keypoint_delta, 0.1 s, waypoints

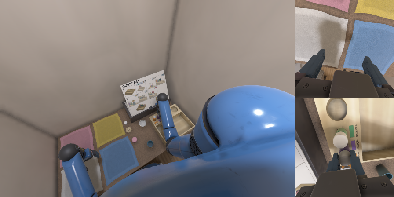R 104 789 467, 0 100 0, 51 0 -86, 28. L -376 764 111, 0 100 0, 87 0 50, 94. Base. Camera 927, 0 77 63, 100 0 0

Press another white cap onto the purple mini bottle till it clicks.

R498504498516501476486500523 L500501500500499499499500500 B500500500
